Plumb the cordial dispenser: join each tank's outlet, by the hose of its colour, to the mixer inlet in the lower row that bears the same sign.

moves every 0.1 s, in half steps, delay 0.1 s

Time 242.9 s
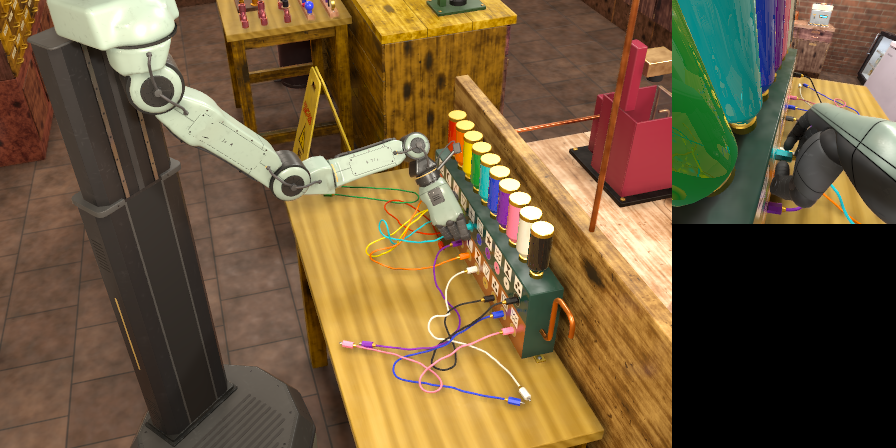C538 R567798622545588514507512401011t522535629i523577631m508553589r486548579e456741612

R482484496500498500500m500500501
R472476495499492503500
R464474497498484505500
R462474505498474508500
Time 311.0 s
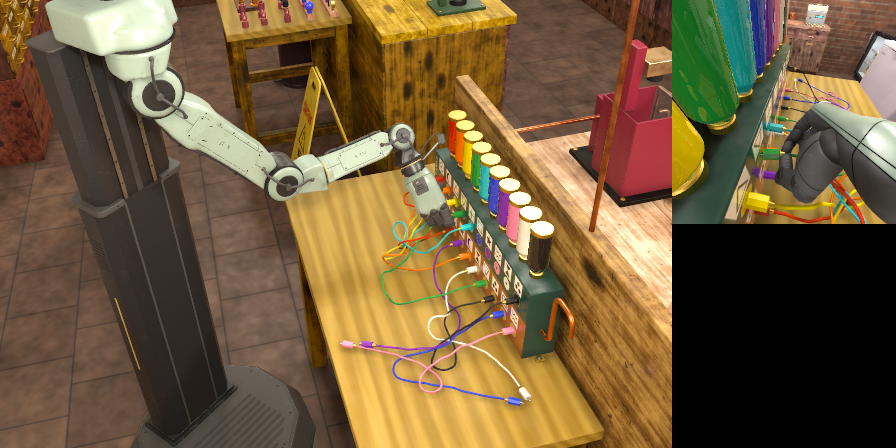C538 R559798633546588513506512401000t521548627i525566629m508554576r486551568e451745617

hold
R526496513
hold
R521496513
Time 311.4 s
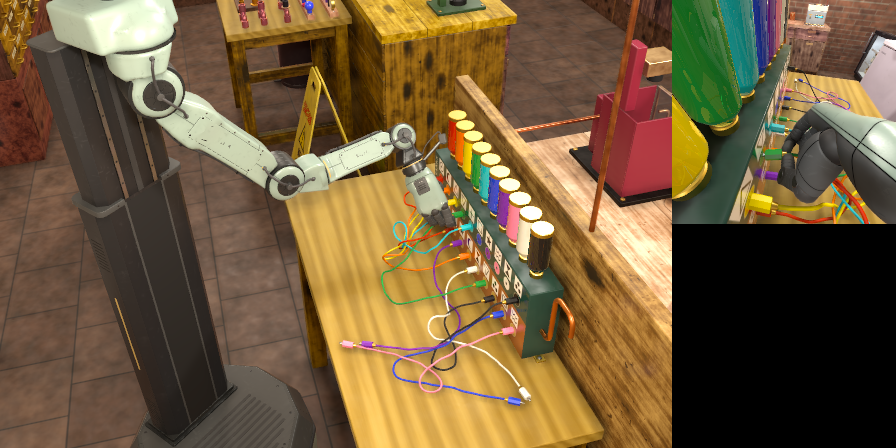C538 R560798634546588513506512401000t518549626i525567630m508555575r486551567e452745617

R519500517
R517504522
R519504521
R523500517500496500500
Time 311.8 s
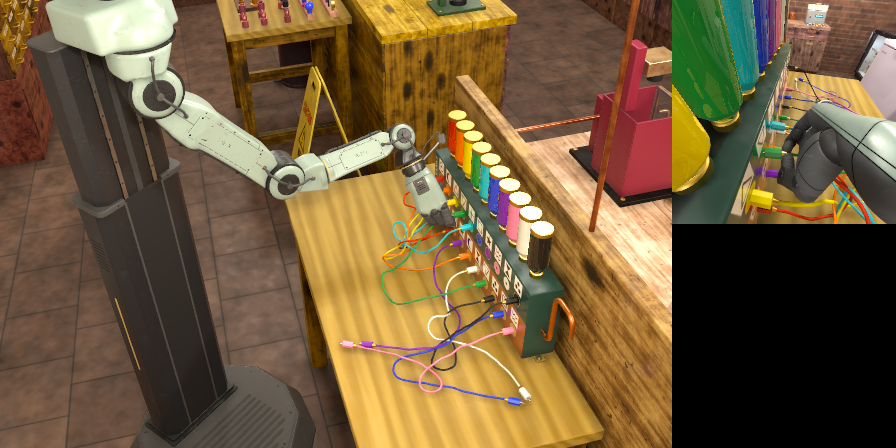C538 R560799635547587513506512401000t519549626i525567630m508555575r486551567e452744618

R525496511
R527496512
R529496511
hold
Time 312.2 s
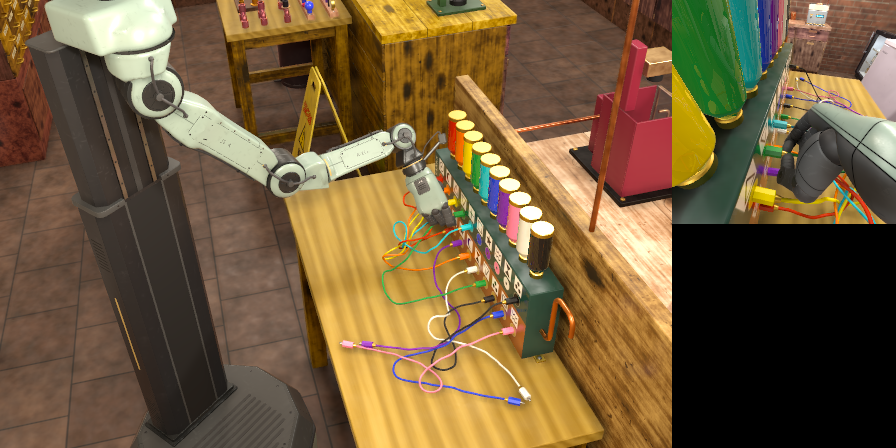C538 R560799635546588513506512401000t519549626i525567630m508555575r486551567e453743618

hold
R512498505
R500498500t506517492m500500501
R500500500t505510495i503486492m500499504r500499503
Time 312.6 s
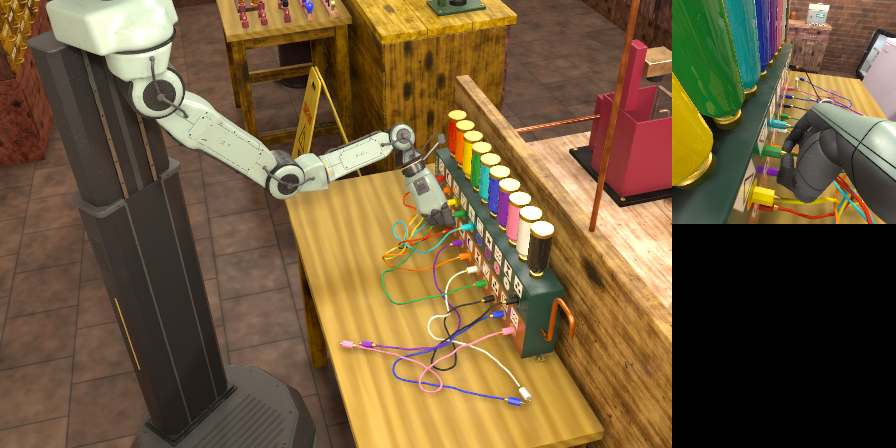C538 R560799635547587514507512401000t519549626i525566630m508555575r486551567e452744618

R500500500t503497500i500500497m500499507r500499506
Rt503488502i499510500m500498510r500496509
Rt502488502i499512500m500499506r500497508
Rt501488503i499511501r500499507
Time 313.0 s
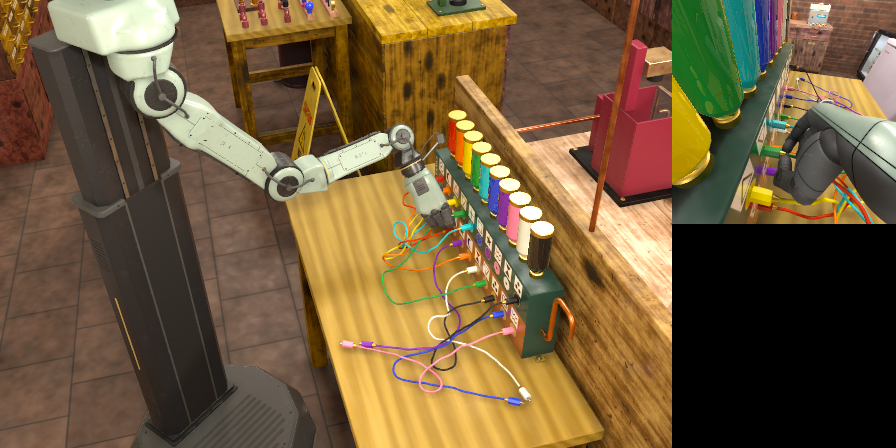C538 R560799635547587514507512401001t522541627i524571630m508552584r487548575e451745617

Rt500495501i499504500m500500505
Rt500499500i499500500
Ri500498500
hold
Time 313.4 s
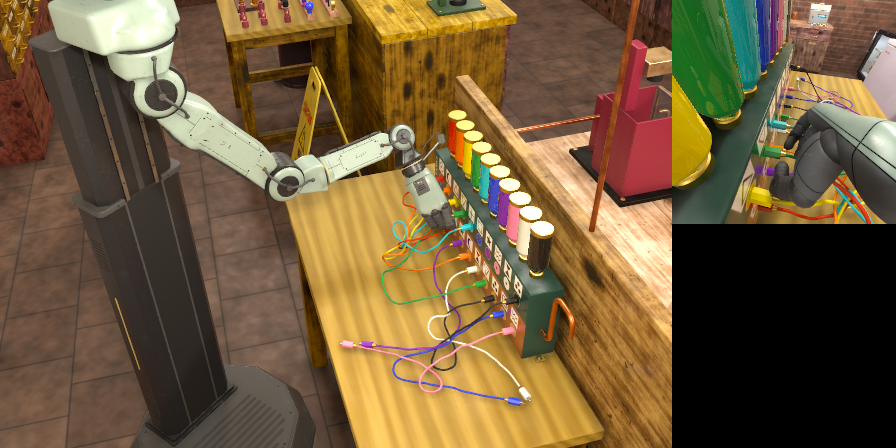C538 R560799635546587514507512401011t522535629i523578630m508552589r487548580e451745617

hold
R491496496
R481490490t500498500i500502500
R473488481500492500500
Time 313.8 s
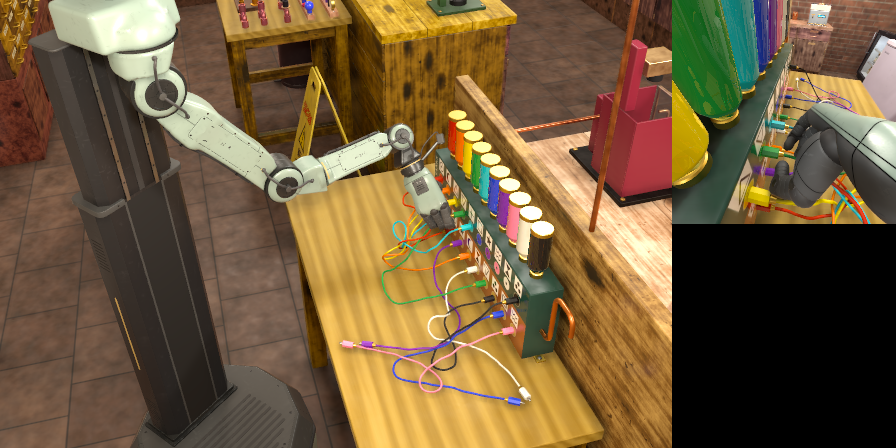C538 R558799635546588514507512401010t523535628i523577630m508552590r487548580e450746617

R468490472500482500500
R466496464498472501500
R466498460497466499500
R467500457499464498500
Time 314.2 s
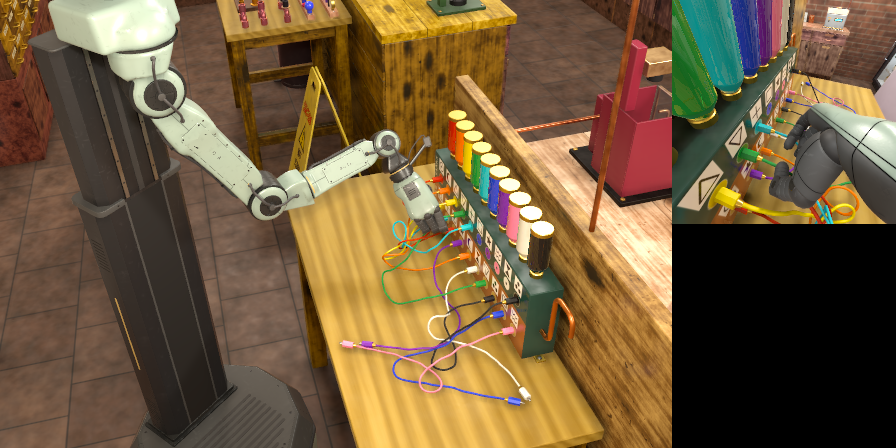C538 R551797628543588521523511403013t522534628i523579630m508552590r487548580e441754610

R468502456499462498500
R470504455497462499500
R470504455497464499500
R470506455499464498500
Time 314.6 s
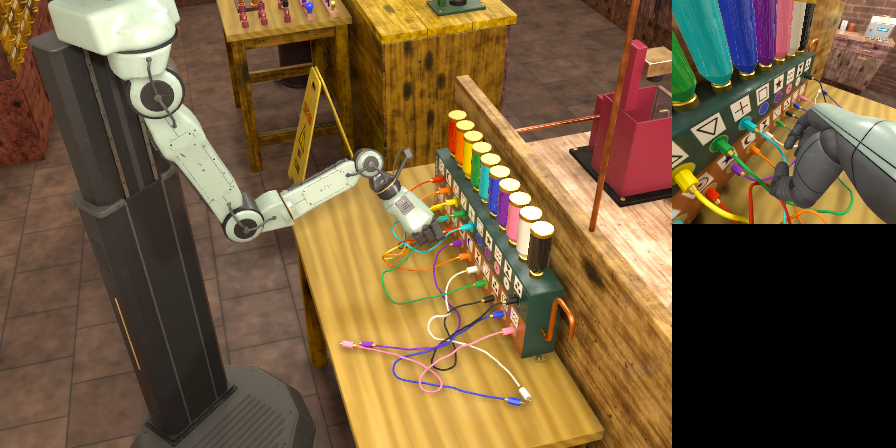C538 R544797619536588531550510414013t522534628i523579630m508552590r487548580e426761599

R470506455499462498500
R470508455499462498500
R473508456499462498500
R473508456497464499500
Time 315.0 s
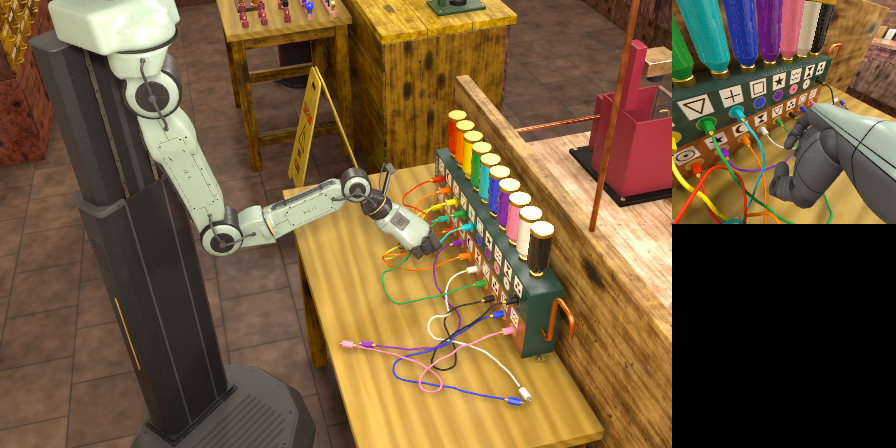C538 R537799609526588539573509432013t522534628i523579630m508552590r487548580e415765592

R475510455497464499500
R473512456500462500500
R473510456499462498500
R473510456497462499500
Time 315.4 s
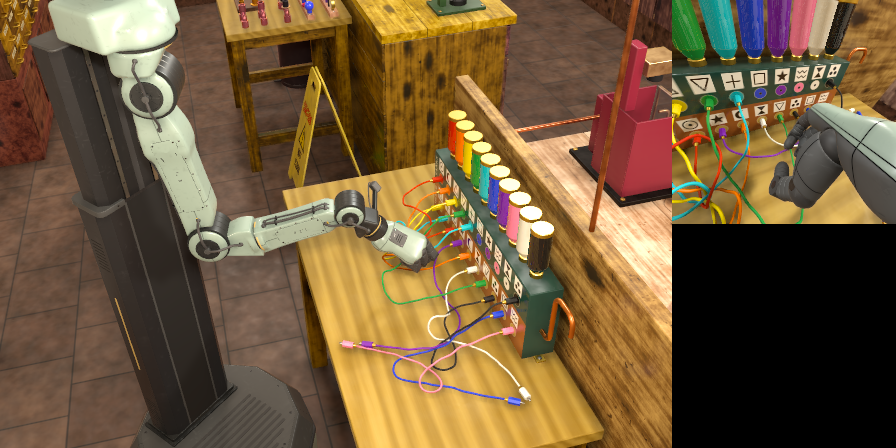C538 R531801600515588545589508456013t522534628i523579630m508552590r487548580e409766588

R473512456497462499500
R475512455499462498500
R473512456500464500500
R474512457500464500500
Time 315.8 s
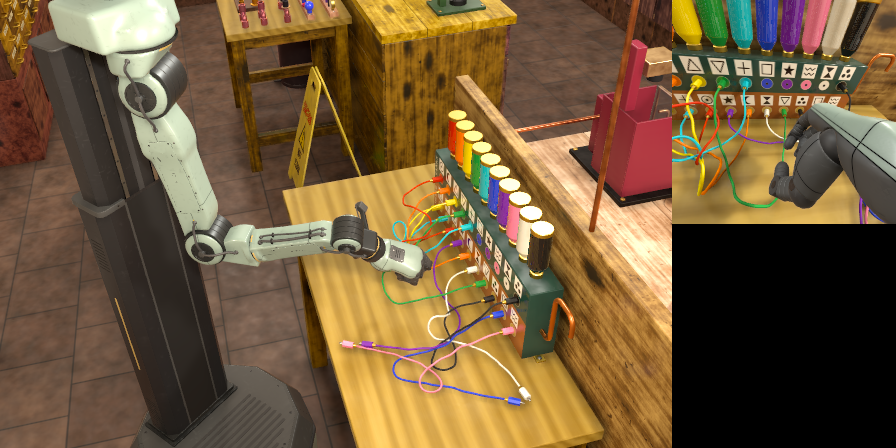C538 R524804590503589546598506483013t522534628i523579630m508552590r487548580e409766585

R474512457499462498500
R474514457499462498500
R474514457499462498500
R474514457497462499500
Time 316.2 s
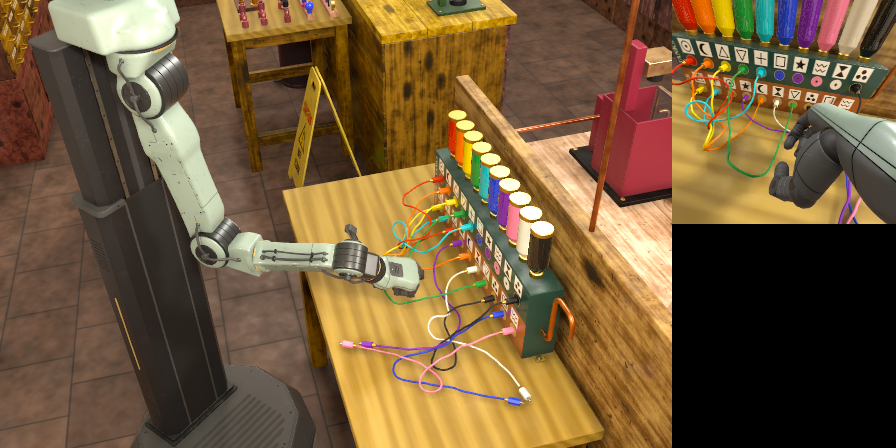C538 R518806580491589545599504511013t522534628i523579630m508552590r487548580e414765581

R472514458498462501500
R472514458500462500500
R473516460500462500500
R473516460500462500500
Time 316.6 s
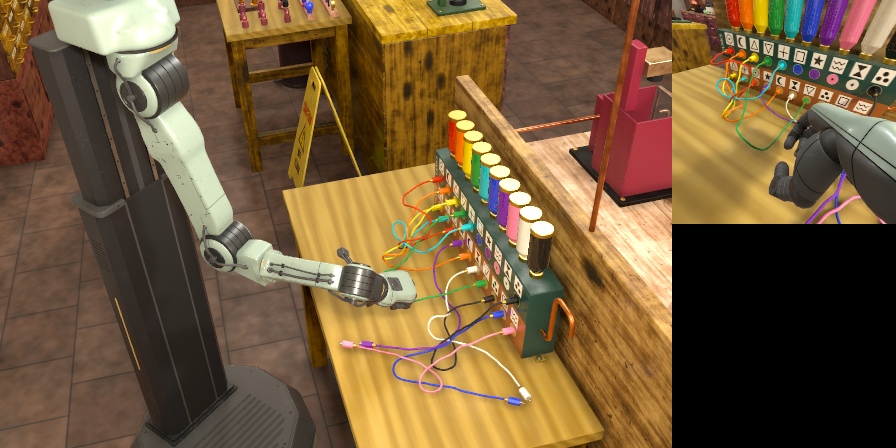C538 R511810571480589540592503540013t522534628i523579630m508552590r487548580e421763574

R471516461500462500500
R471516461499462498500
R471518464499462498500
R471518464500464500500
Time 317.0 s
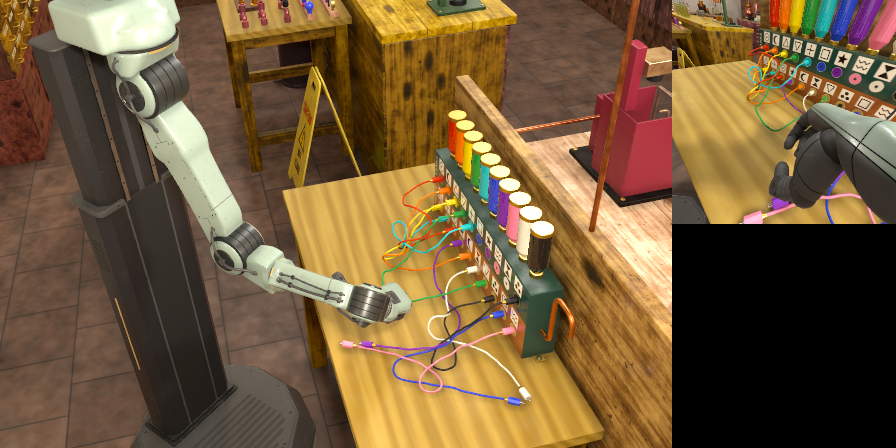C538 R504814562470590533576502564013t522534628i523579630m508552590r487548580e428759567

R469520465500464500500
R467522466500462500500
R467522470500462500500
R468520476500462500500
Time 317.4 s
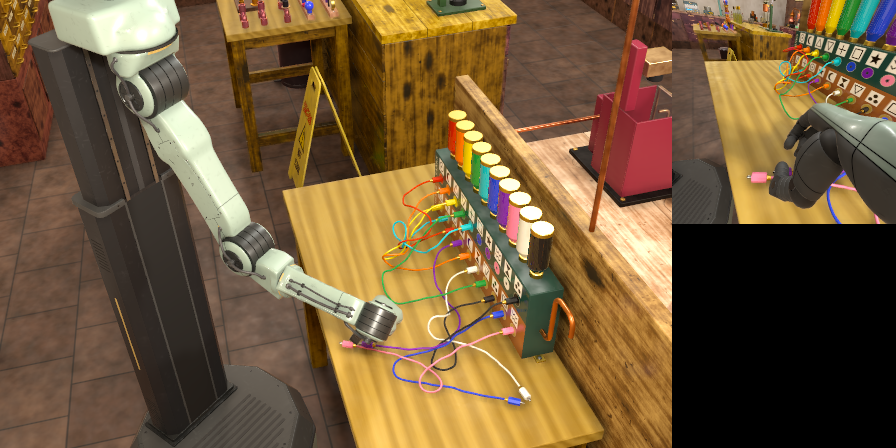C538 R497818554462590524555501583013t522534628i523579630m508552590r487548580e435755561

R472518483500464500500
R478514489502470499500
R485510494500478500500
R492506498500486500500
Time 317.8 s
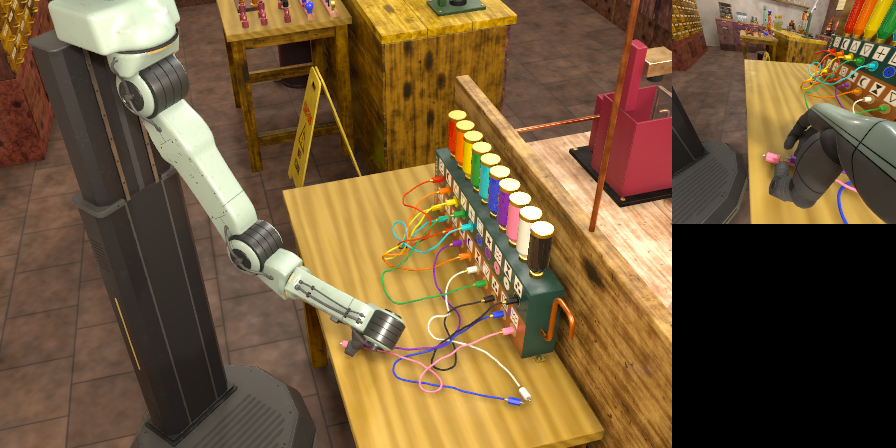C538 R491822550458590515533500594013t522534628i523579630m508552590r487548580e440751558

hold
hold
hold
R493510513497498499500
R488520523
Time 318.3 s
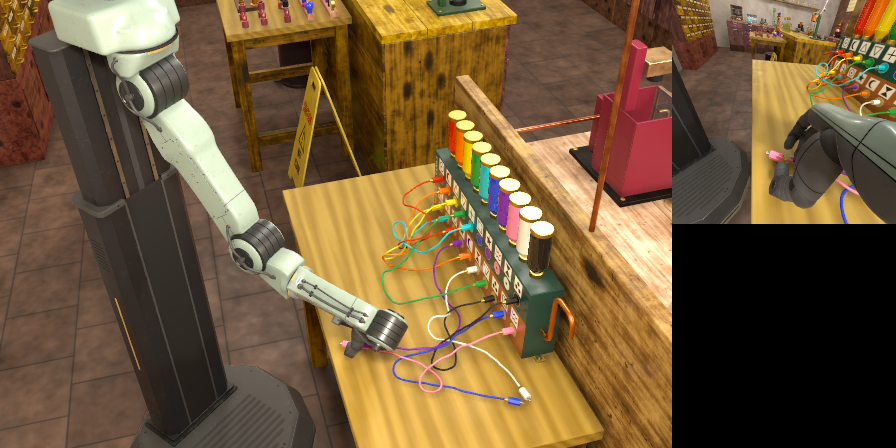C538 R490823550458590513529499596013t522534628i523579630m508552590r487548580e441751558

R489524522
R494524515
R497524506
R498524501t500501500i500499500
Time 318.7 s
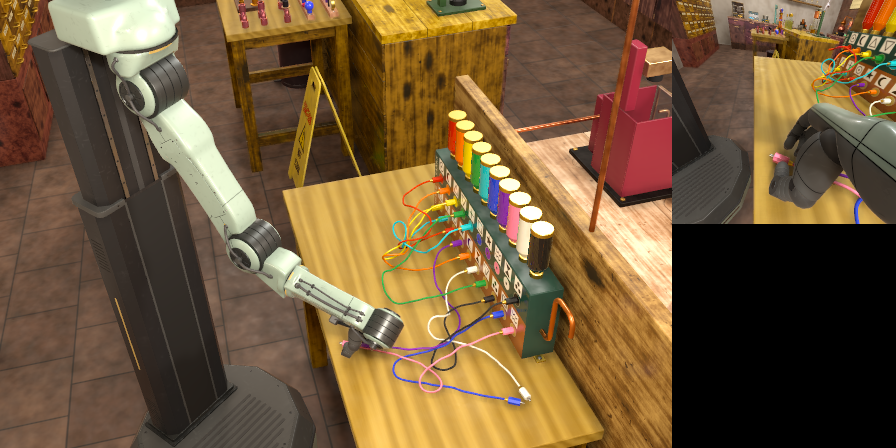C538 R488828554458590512528501596013t522534628i523579630m508552590r487548580e439753561

R500520500t500505500i500495500
R500516500
R497516499i501495500
R497514499499500503500i501495500
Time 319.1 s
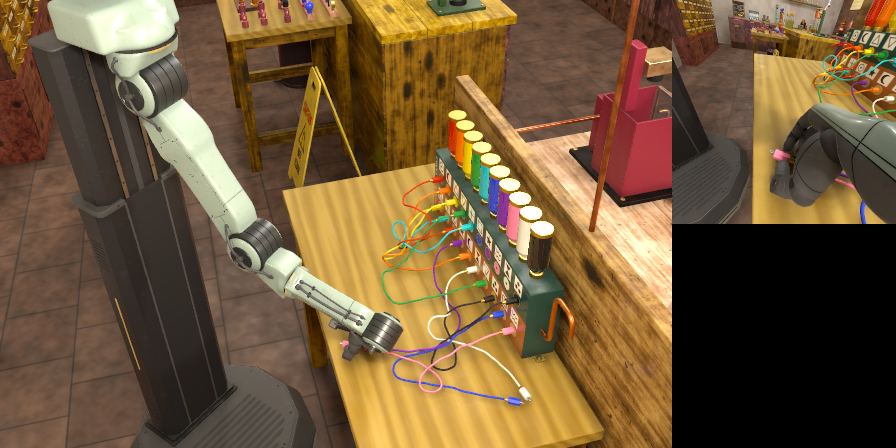C538 R488831554459591512528500596007t522537628i524575630m508552590r486548578e440752560

R497514499i501495500
Rt500501500i500495500
Rt500502500i500495500
Rt500502499i500497499m500500499r500500502
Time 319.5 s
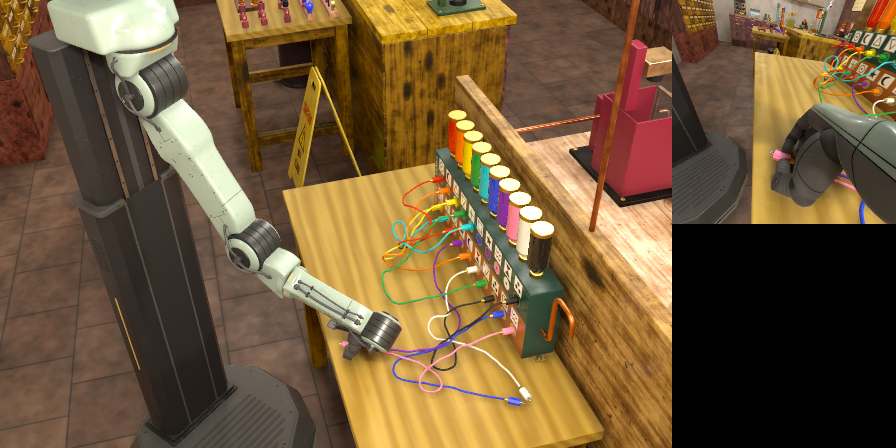C538 R488831554461591511527500596003t522539628i525570630m508552590r486548578e439753561

Rt501510495i502491494m500500497r500501499
Rt502517491i504484489m500499496r500501497
Rt502520489i504482488m500500496r500500497
Rt502522489i504480488m500500496r500501497
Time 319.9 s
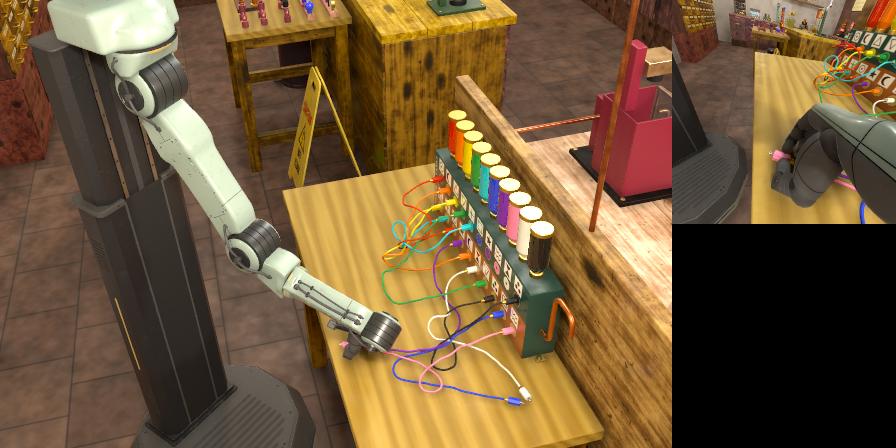C538 R488831554461591511527500596002t523539628i524569630m508552587r486549575e439753561

Rm500500496r500501497
Rm500500496r500501497
Rm500500496r500501497
hold
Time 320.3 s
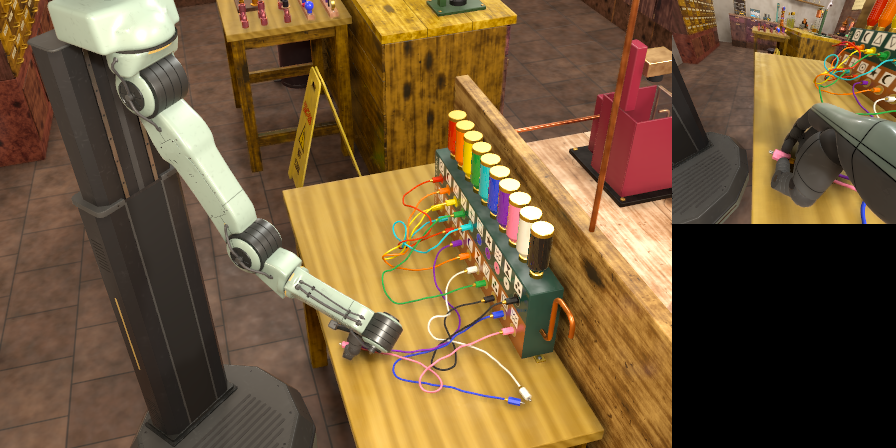C538 R488831554460591511527500596001t523540628i525569630m508552582r486551571e440752560

R497506499m500500496r500501497
R501496502
R504482503501502502500
R509466504501510502500t502519490i503481488m500501498
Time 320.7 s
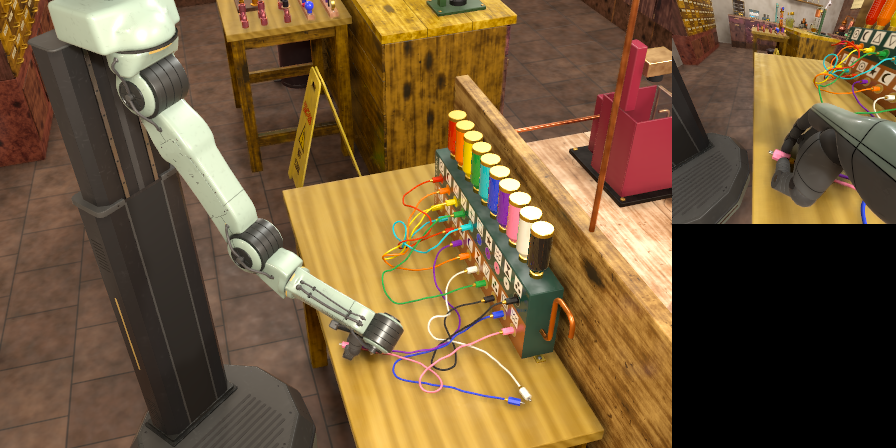C538 R488831554459590511527501596001t523540629i525569631m508552578r486552568e440752560

R513454502498518501500t501514493i502485491m500501498r500501499
R515450503498528501500t501510495i501489494m500501498
R518448504498534501500t501513493i502487492m500501499
R520448503500536500500t502515492i503485491
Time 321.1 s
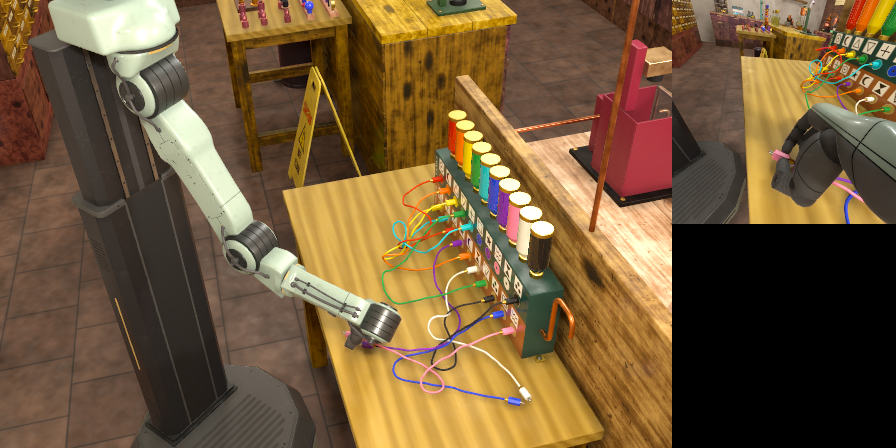C538 R491822555460590516540502592002t522540629i524569631m508553575r486553567e436755562

R521448504501538502500t502517491i504483490r500499501
R523450503499538503500t502519489i504481488
R524452505498538501500t503521488i505480487m500500501
R526452506500538500500
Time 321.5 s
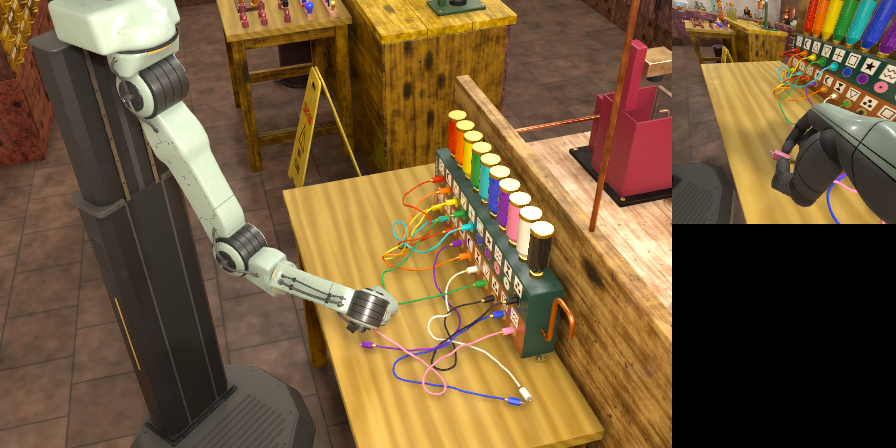C538 R496810556465590526564503577002t523540629i524569631m508554575r486552567e430758564

R527454508501536502500
R529456507499536503500t502521488
R532458507498536501500
R535458510500536500500
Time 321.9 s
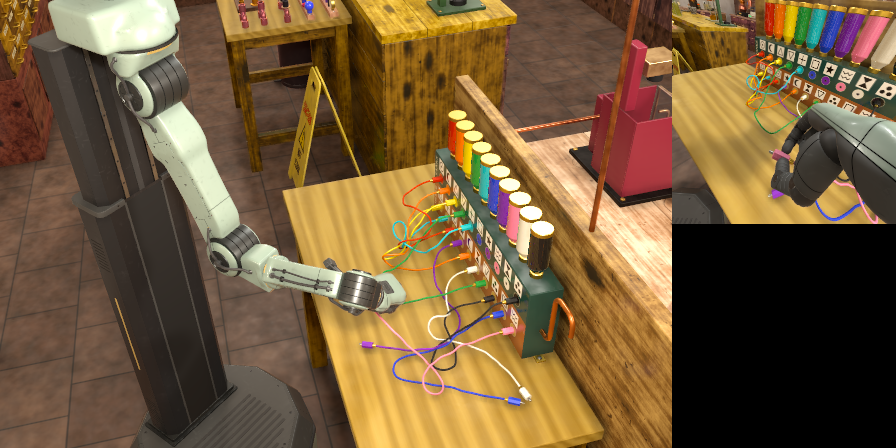C538 R503800558473590534583504555002t523540629i524568631m508554576r486552567e426760567

R536460512500538500500
R538464511500538500500
R541466511498536501500
R544470512499536503500
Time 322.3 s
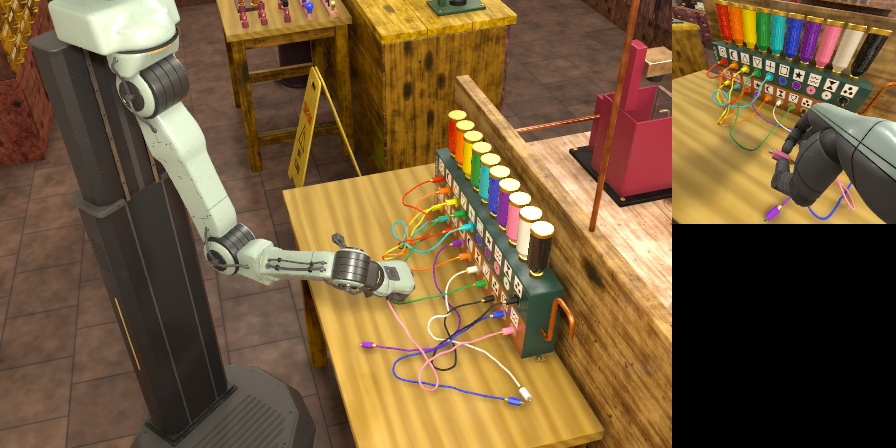C538 R511791561483590540595505529002t523540629i524568631m508554576r486552567e424761570

R546474513501536502500
R547478515500536500500
R547480515498538501500
R549486514498538501500
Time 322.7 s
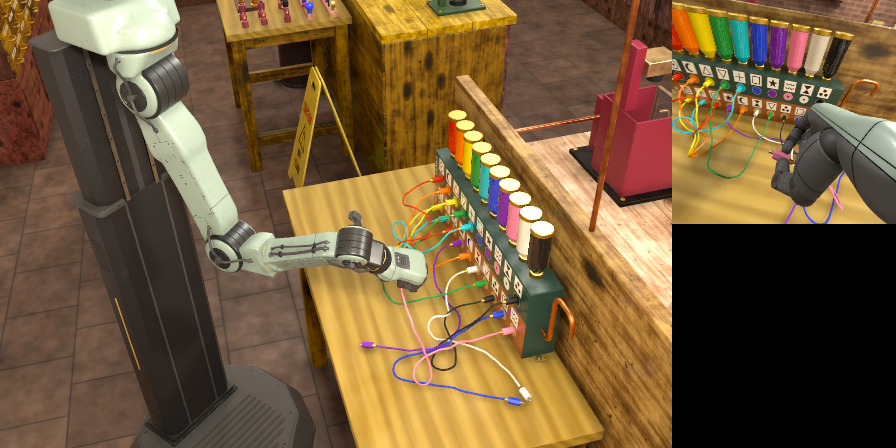C538 R522785564493590543600507502002t523540629i524568631m508554576r486552567e424761573

R552490515500536500500
R551494517500536500500
R551498517500538500500
R553502516500538500500
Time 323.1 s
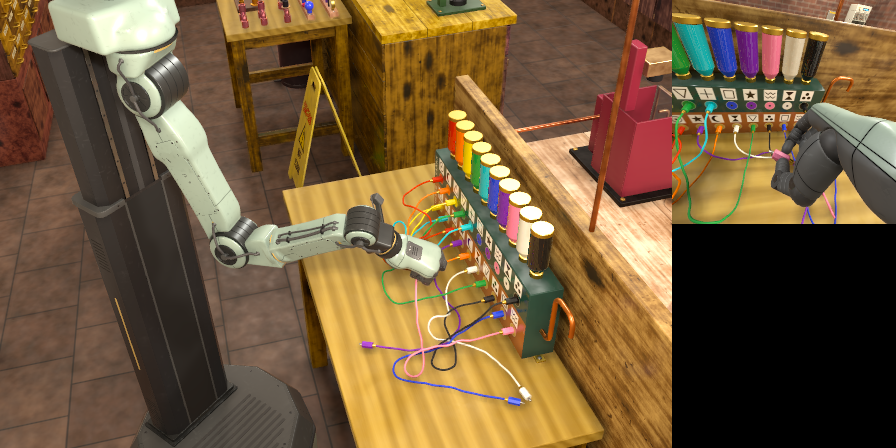C538 R534782567504590543596509474002t523540629i524568631m508554576r486552567e427761576

R553506516498536501500
R551510517498536501500
R550514516501538502500
R550518516501538502500
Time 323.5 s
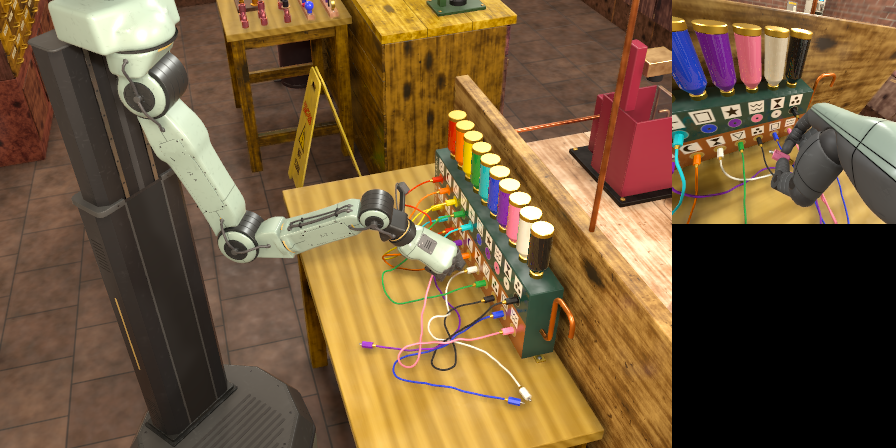C538 R546783571515590541585509448002t523540629i524568631m508554576r486552567e431760579

R548522517500538500500
R546524516500536500500
R545526514500536500500
R544530512501538502500
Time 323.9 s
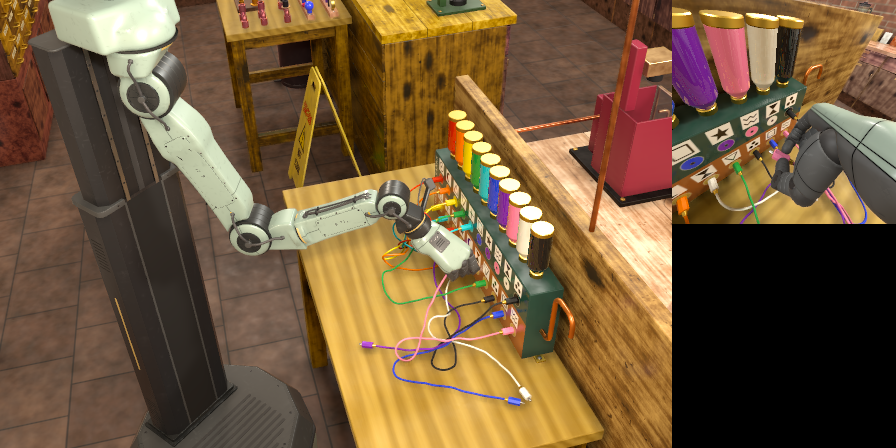C538 R557788574525590536567511426002t523540629i524568631m508554576r486552567e437758583

R544530512501538502500
R538528511500538500500
R531526510500536500500
R520520507500528500500
